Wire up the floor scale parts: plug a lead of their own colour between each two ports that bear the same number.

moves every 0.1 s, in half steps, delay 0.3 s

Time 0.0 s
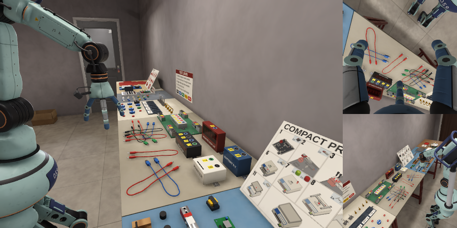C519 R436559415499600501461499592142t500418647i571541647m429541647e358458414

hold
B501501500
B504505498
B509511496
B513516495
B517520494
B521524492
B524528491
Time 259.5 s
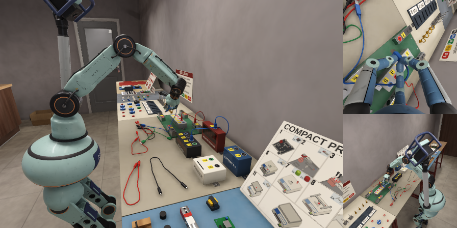C519 R499585538477569568573466559005t500485647i506505646m492505647e448490472

R523500490508478474500
R523502492508476474500
R525502492508476474500
R525502490508478474500
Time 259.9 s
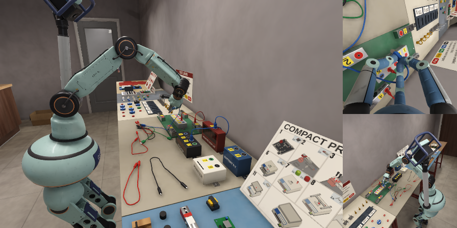C519 R504585535478569569553449568005t500485647i506505646m492505647e450492471

R523502488510478475500
R523504490510476475500
R525506490508476474500
R525506490508478474500
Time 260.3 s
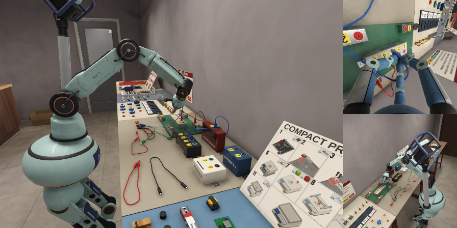C519 R510585533479568570529436571005t500485647i506505646m492505647e453495470

R525508490508478472500
R527508488508478472500
R529514486506478474500
R531520488506478476500
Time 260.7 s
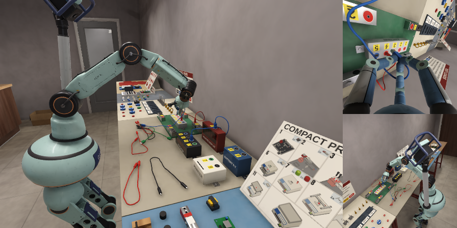C519 R515587531480568571502428569005t500485647i506505646m492505647e456499469

R527528490505486484500
R519532491503496492500
R510520497
hold
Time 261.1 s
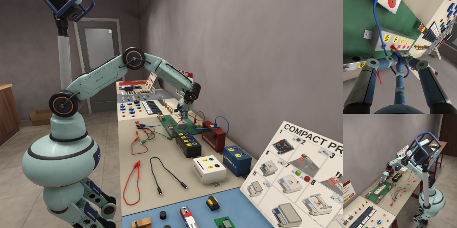C519 R521591528481568571480426565005t500485647i506505646m492505647e460505467

hold
R498500500
hold
hold
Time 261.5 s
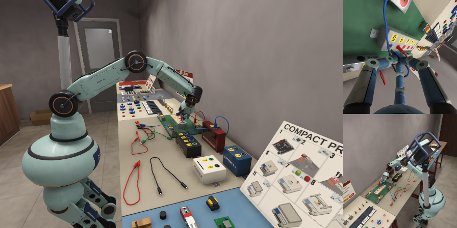C519 R523594528482568571480426565005t500485647i506505646m492505647e461507467

R502512504494490500500
R501522508490484501500
R501520508494490502500
R502512506
R502508506
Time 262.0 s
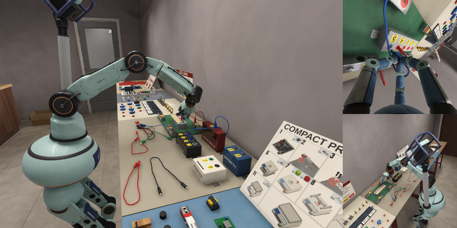C519 R523595528479570568476428566005t500485647i506505646m492505646e462511469

R502508506
R502508506
R500506504
R500506502
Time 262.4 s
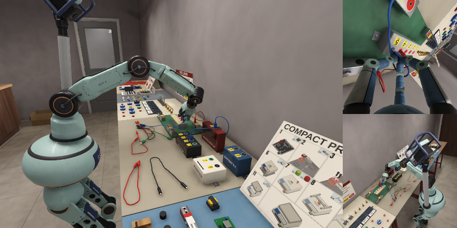C519 R523598530476571567475429566005t500485647i506505646m492505647e463513470

R500506500
R500508500t500501500
hold
R500506500
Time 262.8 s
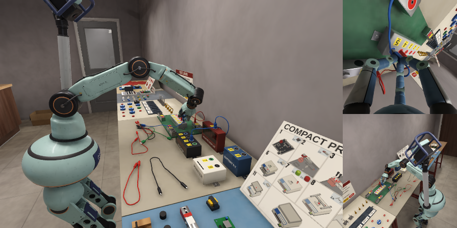C519 R523599530476571567475429566006t500485647i506506646m492506647e464514470

Rm508497496
Ri492495495
hold
R500506500498500500500
R500508504494500498500
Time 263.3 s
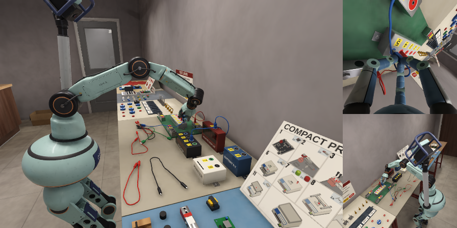C519 R523599530477570567475429566006t500486647i506507646m492507647e464514470

R497510508488500495500
R497514510484500495500
R497514508484500495500
R498518504
R500524502
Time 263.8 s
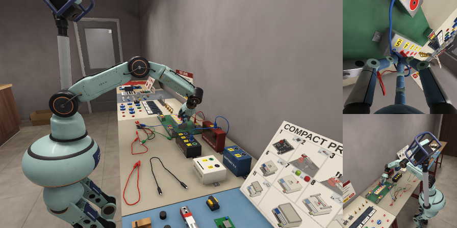C519 R523600531478574563473433570006t500486647i506507646m492507647e462512472

R500528500
R500532500
R500534500
R500536500
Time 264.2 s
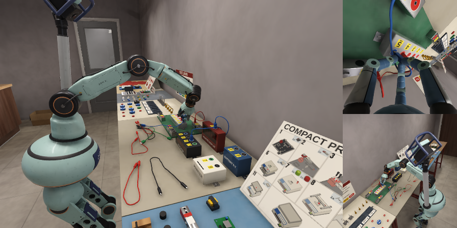C519 R523601532480578560472437572010t500486647i506511647m492511647e462512473

R498534500
hold
R498532504
hold
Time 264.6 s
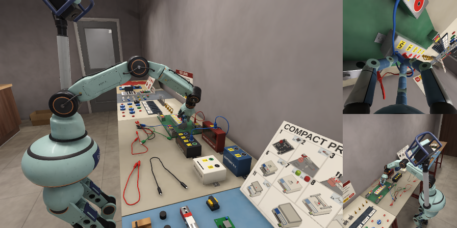C519 R523603531480577561472436572016t500486647i506516647m492516648e463513473

R498530504
R498524504
R498516504
R498510506
R498504504
hold
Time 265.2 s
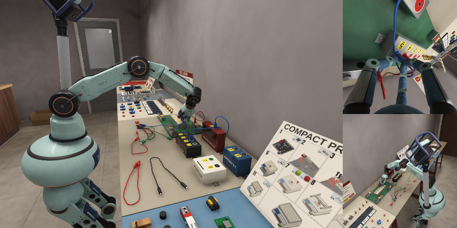C519 R523602531480577561472436572015t500486647i506516647m492515647e462513473

Ri492491495
Rm508494496
hold
Rt500493500
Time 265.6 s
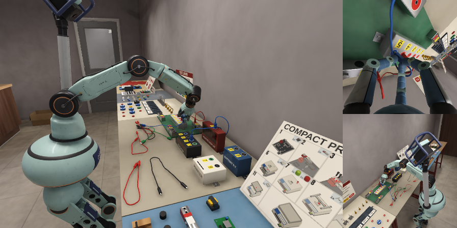C519 R523601532479578560472437572009t500486647i506511646m492510647e462512473

Rm509495496
hold
Ri491493495
hold
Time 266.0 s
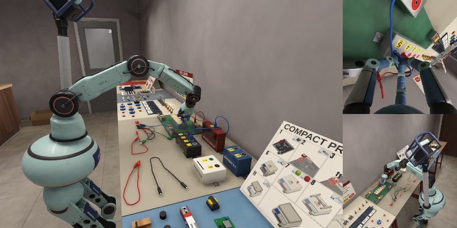C519 R523601532480578560472437573012t500483647i506510646m492510647e462512473

hold
hold
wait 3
R500510496
R503510492
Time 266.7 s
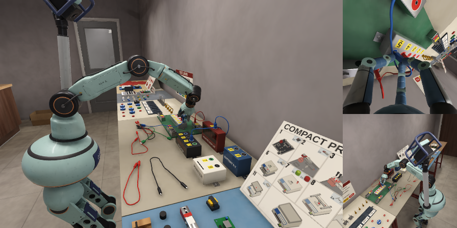C519 R523601532480578559472437573014t500479647i506511647m492510647e462512473

hold
hold
hold
hold
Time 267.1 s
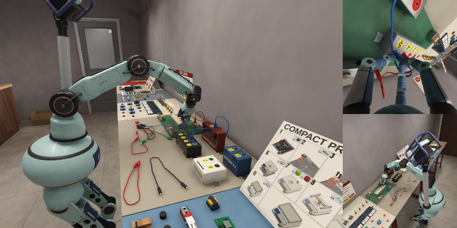C519 R523601531479578559472437573015t500479647i506512647m492511648e462512473

R500512496
R501512492
R501512490
R503514492
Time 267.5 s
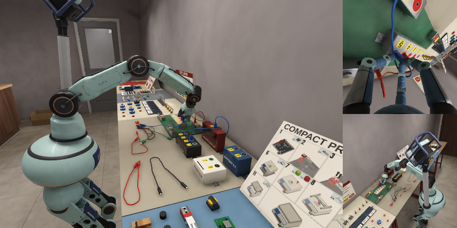C519 R523601531480578560472437572015t500479647i506512647m492511648e462512472

hold
R500514496
hold
hold
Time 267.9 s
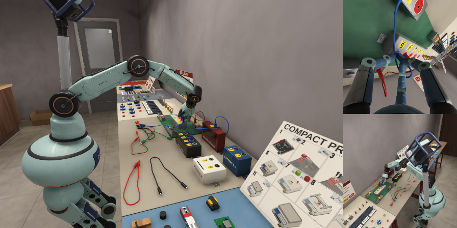C519 R523601529480578560472437572016t500479647i506513647m492512648e462512472

R500520498
R500524498
R500526498
hold
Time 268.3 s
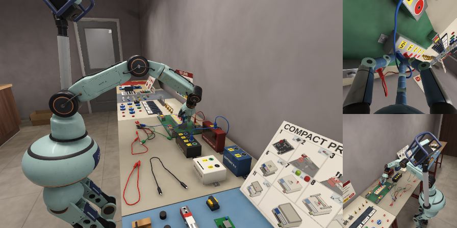C519 R524602529480577560472437572018t500479647i506514647m492514648e463512472

hold
hold
R500522502
R502528502
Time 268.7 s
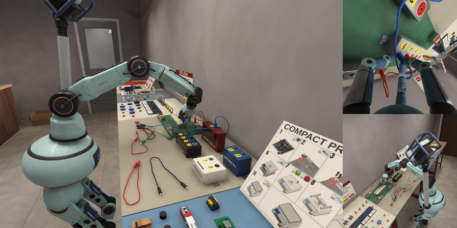C519 R524602528480577560472437572017t500479647i507513647m492513648e463513471

hold
hold
R500526506
hold
R500524506
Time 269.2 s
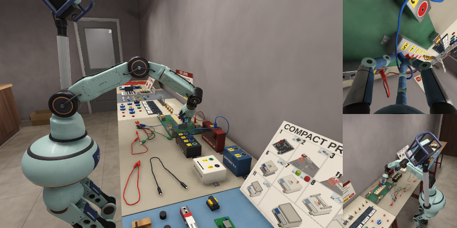C519 R524603528479577560472436572019t500479647i507515648m492514648e463514471

R497516508
R497508510
R497500510
R497496508
R500494506m509496496
R500494502i490497495m508499497
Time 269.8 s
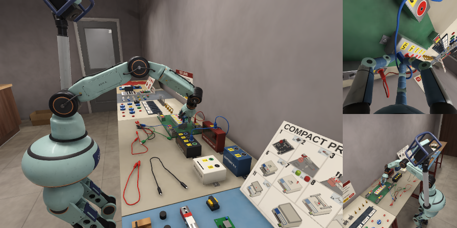C519 R524602529479577560472437572015t500479647i507511647m492510647e463513472

Ri490499496m508501497
Ri490500496m509502497
hold
Ri490500496
